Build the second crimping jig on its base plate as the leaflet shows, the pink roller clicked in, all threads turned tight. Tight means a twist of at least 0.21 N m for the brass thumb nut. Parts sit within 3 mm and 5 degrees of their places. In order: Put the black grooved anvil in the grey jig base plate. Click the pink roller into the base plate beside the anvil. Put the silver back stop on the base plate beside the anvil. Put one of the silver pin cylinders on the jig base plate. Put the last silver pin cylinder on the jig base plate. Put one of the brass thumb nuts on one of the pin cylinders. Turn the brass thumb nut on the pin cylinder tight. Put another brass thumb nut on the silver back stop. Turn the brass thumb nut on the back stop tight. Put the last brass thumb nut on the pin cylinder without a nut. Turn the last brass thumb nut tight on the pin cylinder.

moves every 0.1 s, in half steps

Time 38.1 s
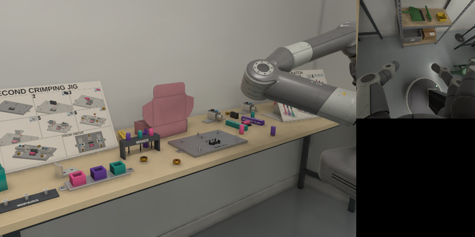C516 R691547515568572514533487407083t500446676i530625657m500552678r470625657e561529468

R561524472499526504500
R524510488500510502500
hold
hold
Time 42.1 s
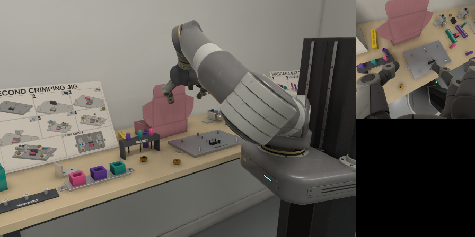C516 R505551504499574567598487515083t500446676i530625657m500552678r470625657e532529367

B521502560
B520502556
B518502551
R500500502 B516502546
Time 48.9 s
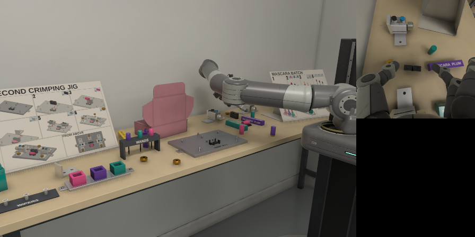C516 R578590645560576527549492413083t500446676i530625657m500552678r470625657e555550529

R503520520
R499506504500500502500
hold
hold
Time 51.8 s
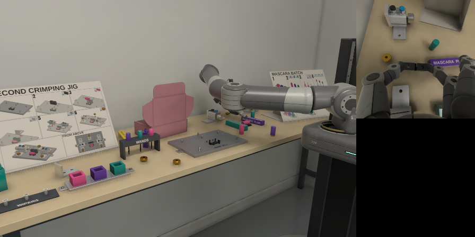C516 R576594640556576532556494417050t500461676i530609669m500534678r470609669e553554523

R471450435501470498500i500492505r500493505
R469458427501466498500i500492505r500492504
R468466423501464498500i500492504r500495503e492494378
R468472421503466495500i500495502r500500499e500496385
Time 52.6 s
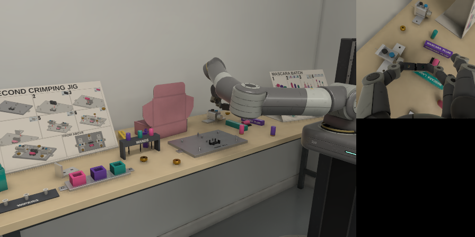C516 R562582608535573559589494455050t500461676i530595676m500534678r470599675e554547471

R465494410500466498500
R465496410500466498500r500497501
R465498410500466500500
R467500409500466500500
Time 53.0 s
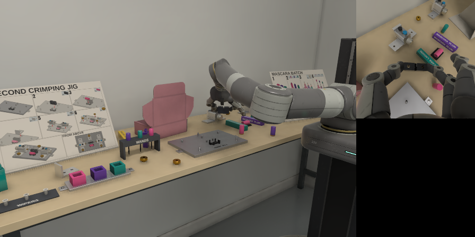C516 R554581588518573566598493481050t500461676i530594676m500534678r470595676e564544447

R469502411498466499500
R470502413498464499500e566488419
R470504415498464500500e570490425
R471506419498466500500e570480435
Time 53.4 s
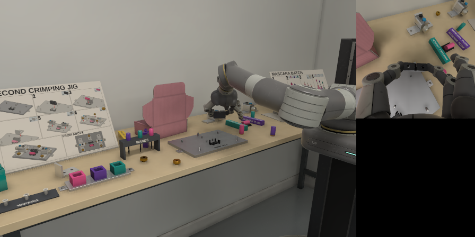C516 R547582568499573568599493509050t500461676i530594676m500534678r470595676e579542428

R474508420496466499500e567476446
R473512424496466499500e566476450
R471514427498464499500
R472516431498464499500
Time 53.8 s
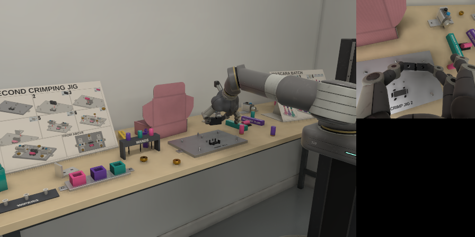C516 R539585549480575563592492539050t500461676i530594676m500534678r470595676e594537417

R475522434496466499500
R477532442496470499500
R481540457498478499500
R489542474498486500500
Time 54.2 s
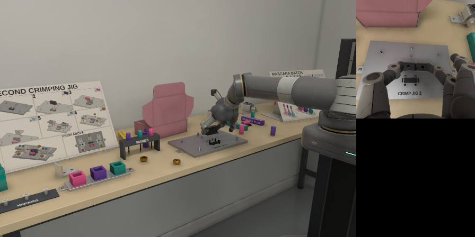C516 R534593538468576557582493556050t500461676i530594676m500534678r470595676e603533413

R495526489
hold
R500498500
hold
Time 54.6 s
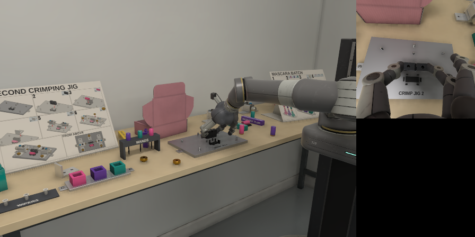C516 R534595537467576556582493557050t500461676i530594676m500534678r470595676e604534412

hold
R498498500498498500500
R496498499497498503500
R496502499497498503500
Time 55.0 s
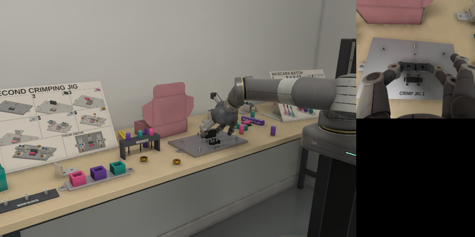C516 R533595537465577554581495558050t500461676i530594676m500534678r470595676e604533413

R498506499
R500508498
R500510500
R500510500
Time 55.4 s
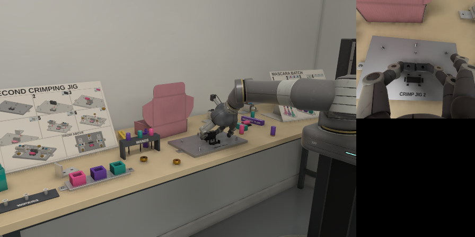C516 R533598537465577554581495559050t500461676i530594676m500534678r470595676e603533413

R500510500
R502510500
R502510500
R500508500
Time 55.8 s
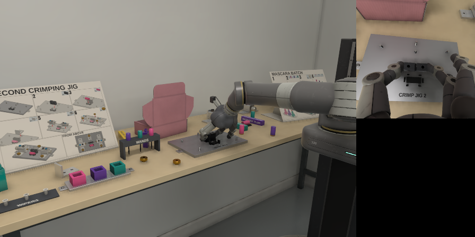C516 R533599537466576555581494559050t500461676i530594676m500534678r470595676e603535413

hold
hold
hold
R502502500t500512497m500482495
R500498500t500504499m500494499r500499500
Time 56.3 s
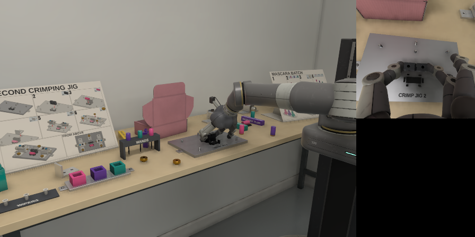C516 R533599537466577555581493559050t500461676i530594676m500534678r470595676e603535413

Rt500499500m500501500r500501500
Rt500498500m500502500r500500501
Rt500497500m500503500r500500501
Rt500496500m500504500r500499500
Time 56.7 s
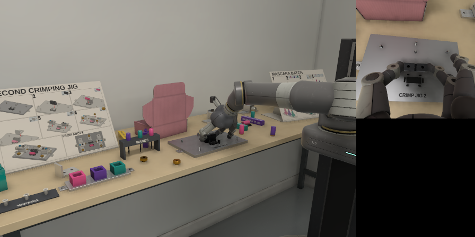C516 R533599537466577554581495559055t500459676i530594676m500537678r470597676e603534413

Rt500489500i500514493m500511500r500512493
Rt500492500i500517491r500514492
Ri500521488m500507500r500527482
R502498500t500499500i500515490m500502500
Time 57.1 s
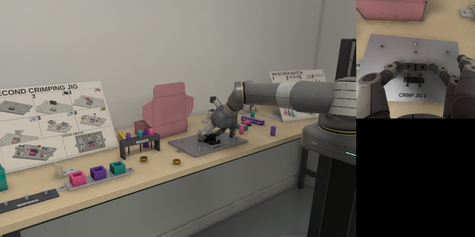C516 R533599537465577554581495559073t500451676i530610668m500547678r470611668e603534413

R506472509498492499500i500512491
R514436521495480497500i500509493r500505496
R523430535493472496500i500507495
R529444540492468494500
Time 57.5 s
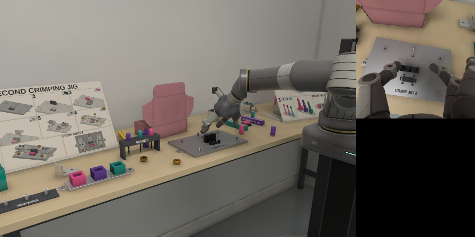C516 R536589541460579547572496569073t500451676i530624658m500547678r470625657e601518419

R529460542494466491500
R530468546496464491500
R533474549496464491500i500502498
R535480551496466491500i500502498
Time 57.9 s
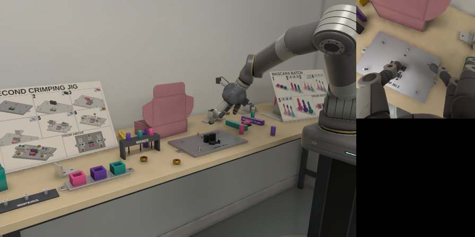C516 R542581550455584531551495586073t500451676i530623659m500547678r470624657e599492439

R541482558496466491500
R547486562497464488500
R552494567497466488500i500503497
R555498571498468490500
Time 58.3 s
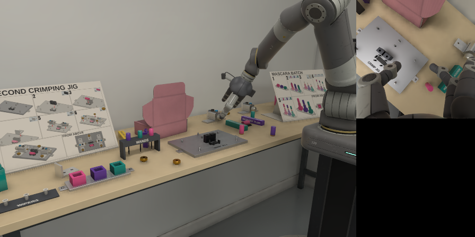C516 R551579562455587518528494596073t500451676i530623659m500547678r470624657e602473466

R554502569499470490500
R551506562500474492500
R545506557502476491500e497490579
R543506555501474489500e481504565
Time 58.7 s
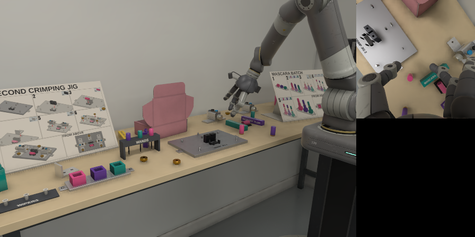C516 R564580578458590507503494600073t500451676i530623659m500547678r470624657e605466489

R540510552501472487500e482506566
R537510548501470489500e485506564
R534508543503468489500
R530508536505466486500
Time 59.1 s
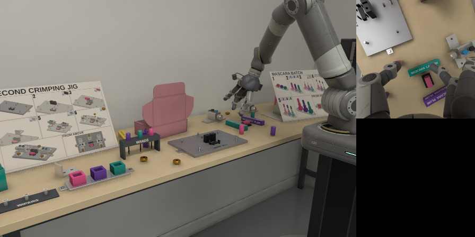C516 R572582588465594499479493597073t500451676i530622659m500547678r470624657e602467503

R524508529505466488500
R521506526505466488500
R518506524505466488500
R516506521506466490500
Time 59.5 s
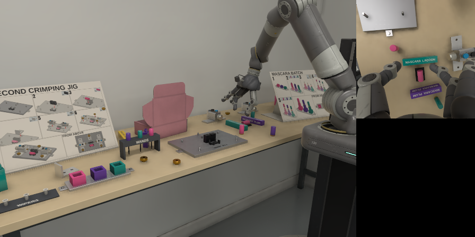C516 R578583594475597494453493588073t500451676i530622659m500547678r470624657e599469511

R513506517508466490500
R512506516510466489500
R512506514510466491500
R510504514508466492500
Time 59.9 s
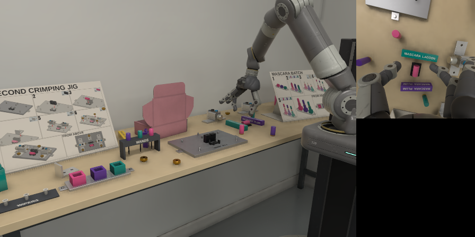C516 R580585597482598495433492574073t500451676i530622659m500547678r470624657e599470514

R509504512508466492500
R509506510511466493500e498500499
R508504508511466495500
R508504508511466495500
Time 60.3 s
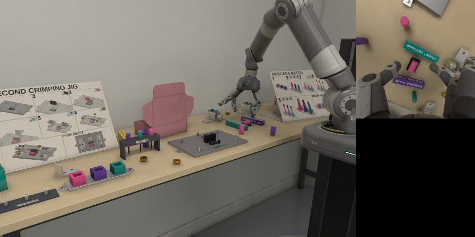C516 R583586600489599498414491550073t500451676i530622659m500547678r470624657e599470515

R508504508513466495500
R508506508513466495500
R508506506512466497500
R508504508512466497500
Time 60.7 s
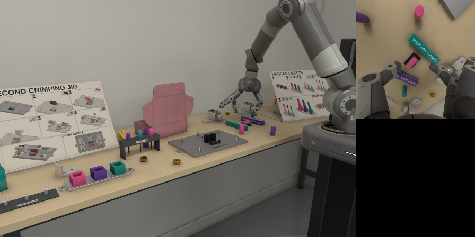C516 R584587602492600504404491527073t500451676i530622659m500547678r470624657e602468514

R508504508514466497500
R507506504514466499500
R505506505513466501500
R508506506513466501500
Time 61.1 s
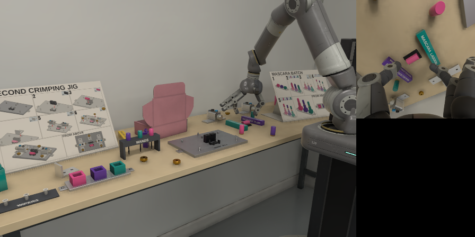C516 R586588604490599513400491496073t500451676i530622659m500547678r470624657e608466514

R508506506513466503500
R507508504511466503500
R508508506511466503500
R508508506512466505500
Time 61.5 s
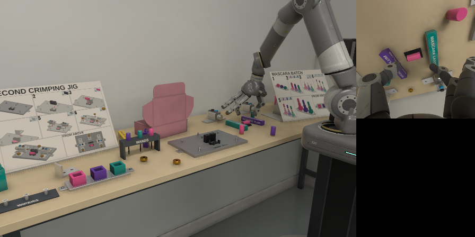C516 R587590605484597518405490469073t500451676i530622659m500547678r470624657e615463516

R507508504512466505500
R507512504512466505500
R507518504512466507500
R505518505510474506500
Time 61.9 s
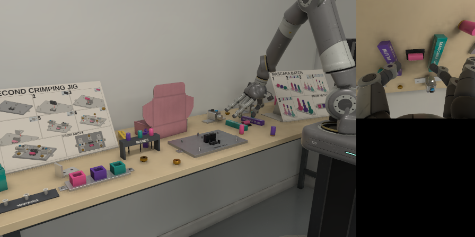C516 R588592606476595521416490447073t500451676i530622659m500547678r470624657e621462519

R505508503505488503500
hold
hold
hold
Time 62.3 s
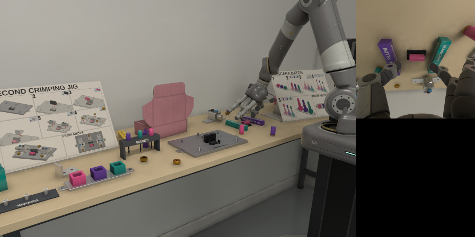C516 R589594607472594522421491440073t500451676i530622659m500547678r470624657e622462521

hold
R491514496500502500500t500503500i500502498m500497500
R486526495500506500500t500505500m500495500
R489532497t500505500m500495500
R495530497500502500500t500505500m500495500
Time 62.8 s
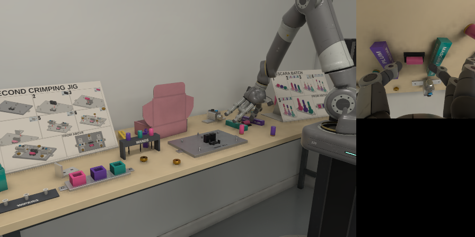C516 R587599606473594523419491442066t500454676i530622660m500543678r470624657e619463523

R500522498t500505500m500495500
R500512498t500505500m500495500
R500506498t500505500m500495500
R500504498t500505500m500495500
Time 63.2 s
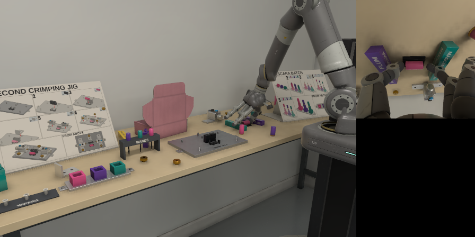C516 R587602606473594523419491442056t500459676i530621660m500538678r470624657e618464525

Rt500505500m500495500
R498502500t500505500m500495500
Rt500505500m500495500
Rt500505500m500495500
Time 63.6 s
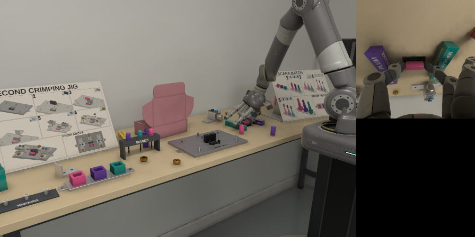C516 R587602606473594523419491442046t500463676i530621660m500532678r470624657e618465525

R500502498t500505500m500495500
Rt500501500m500499500e493502498
Rt500505499i500502498m500493498r500499501
Rt500509498i500498502m500486496r500495504
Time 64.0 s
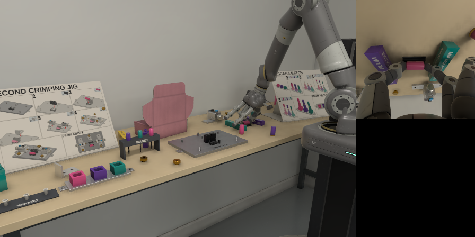C516 R587602606473594523419491442043t500465676i530621660m500530678r470624657e617465524

R500498498t500512497i500494505m500482494r500491508
R494478493498500499500i500492506
R489456488t500513497i500491506m500483495r500492506
R477444475493498496500i500493505r500492506
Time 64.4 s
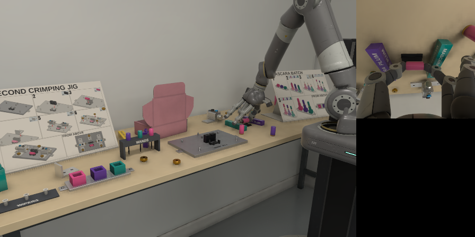C516 R585598604474594522419491442040t500466676i530613667m500528677r470616665e618463520

R465442459490496492500i500492505r500492506
R451446444487496489500i500492505r500492505
R443454430484496487500r500496503
R437466423482498486500i500494503m500482495
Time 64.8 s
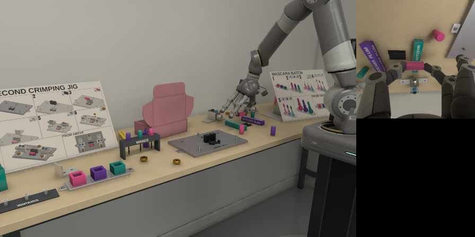C516 R576586592480597513420491441040t500466676i530604672m500529678r470606671e621460511

R434476420480500486500i500495503r500498501
R435486415480500486500i500495502r500501500
R437492413480502486500
R438498410482500486500
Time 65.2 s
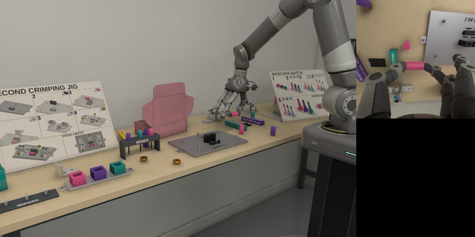C516 R564583576489599501419491442040t500466676i530599675m500529678r470604673e617461506

R440500410483498488500i500496501
R445502411483498490500
R445502411485498491500t500511497m500484495
R444506409490498494500t500512497i500499501m500482495
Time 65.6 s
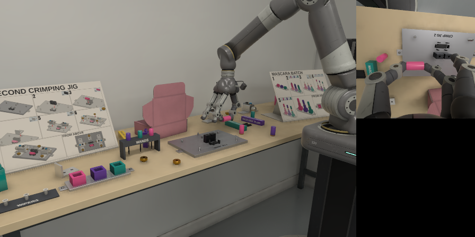C516 R550583553499599487419492442040t500466676i530594676m500529678r470607671e611463503

R446510408493500496500t500509498m500488497r500501499e476510471
R455516419496504499500t500510497m500486496
R460526432498506500500t500511497m500484495
R472536453t500512497m500482495
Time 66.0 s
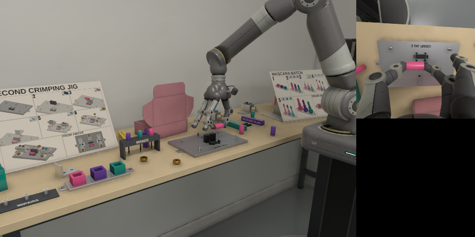C516 R540586537501599485418492444040t500466676i530594676m500529678r470604673e606465497

R483542473500502502500
R493528489
hold
R502500501t500510497m500485495
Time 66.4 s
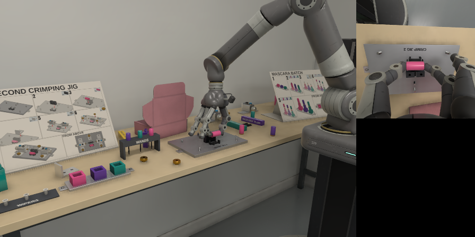C516 R537592532500599485417492445040t500466676i530594677m500529678r470603674e602467495

Rt500506498m500490497
R500500500t500505499i500501499m500492498
Rt500506499m500491498r500506496
Rt500508498m500489497
Rt500509498m500487497r500505497
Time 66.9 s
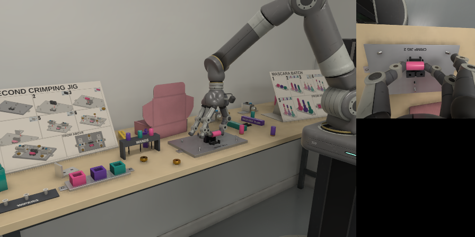C516 R537592532500599485417492445041t500466676i530595676m500529678r470603673e602467496

Rt500514496i500503499m500480494r500506496
R500504500501500498500t500526491i500506498m500462484r500507495
R500510500503498495500t500540482m500444467
R500516498503498497500t500542481i500499500m500442465r500503498
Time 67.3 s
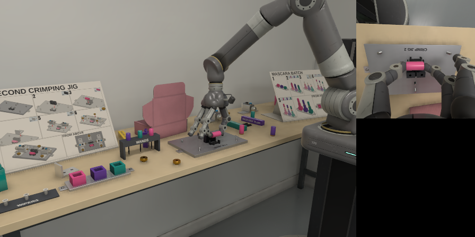C516 R537594532502599486417494445038t500467675i530600674m500528678r470607671e601468495

R501520498t500537484i500495502m500448471r500499500
R502520500t500531488i500491504m500455478r500497502
R500518500t500526491i500491504m500462483r500497502
R500518500t500521494m500469488r500501499
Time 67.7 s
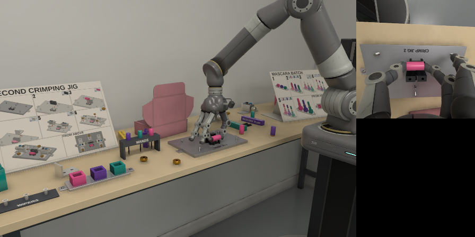C516 R537598531502599487417494444038t500467675i530593677m500528678r470602674e599469495

R500520502i500498501r500503498
R500526500t500525492i500502499m500462484r500504497
R500534500t500529489i500504498m500456479r500506496
R500538500t500533487m500450475
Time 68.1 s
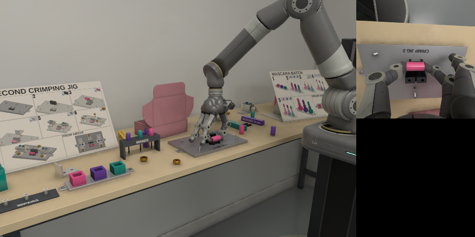C516 R537599531501599486417493444038t500467675i530592678m500528675r470601674e598469495

R503540503t500538484m500447473
R503540503t500542481i500502499m500443470r500506496
Rt500544479m500441467
hold
hold
